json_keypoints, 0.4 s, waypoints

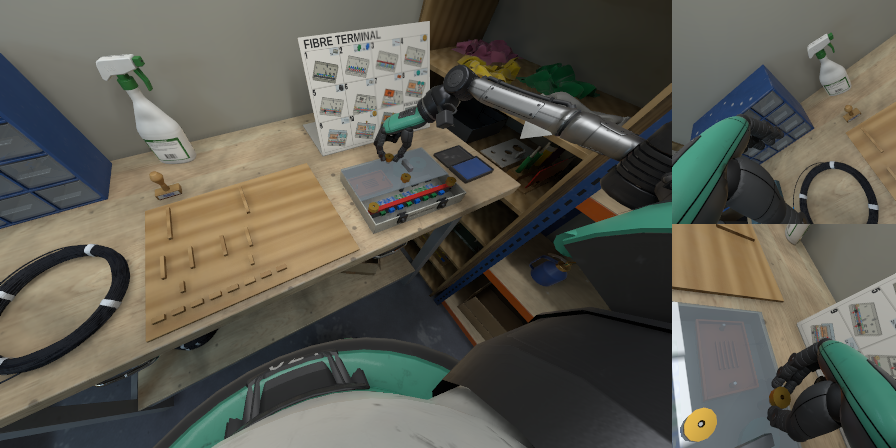R 536 -327 963, -1 0 -100, 60 80 0, 19, tips 15 30 125, 24 63 126, 6 65 126, -10 40 66, -21 39 59. L 360 378 1302, 0 -1 -100, -99 -16 0, 96, tips 15 12 123, 21 -106 124, 4 -106 125, -13 -107 122, -28 -104 102. Base. Head -18 52. Camera 94 -23 1363, 54 -19 -82, -30 -95 2
{"right": {"points": [536.5, -327.5, 1083.5, 524.2, -343.0, 963.5, 547.4, -311.7, 963.4], "thumb": [14.8, 29.8, 124.6], "index": [24.0, 62.9, 126.0], "middle": [6.3, 64.6, 126.2], "ring": [-10.0, 40.2, 66.4], "little": [-21.5, 39.3, 59.3]}, "left": {"points": [360.2, 378.6, 1421.7, 303.1, 368.2, 1301.7, 417.6, 387.3, 1301.8], "thumb": [15.1, 12.0, 123.1], "index": [21.1, -105.7, 124.2], "middle": [4.0, -106.2, 125.3], "ring": [-12.5, -106.9, 121.5], "little": [-28.1, -104.4, 102.2]}, "base": [0.0, 0.0, 0.000], "head": [-0.307, 0.906]}

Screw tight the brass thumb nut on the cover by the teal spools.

{"right": {"points": [535.6, -327.4, 1082.7, 518.0, -329.9, 962.7, 552.2, -322.0, 962.7], "thumb": [15.4, 30.5, 123.4], "index": [23.3, 60.7, 124.9], "middle": [6.3, 61.4, 125.1], "ring": [-10.1, 40.2, 62.3], "little": [-20.5, 39.4, 56.0]}, "left": {"points": [360.9, 378.7, 1421.5, 303.9, 368.4, 1301.4, 418.3, 387.4, 1301.5]}, "base": [0.1, 0.0, 0.000]}
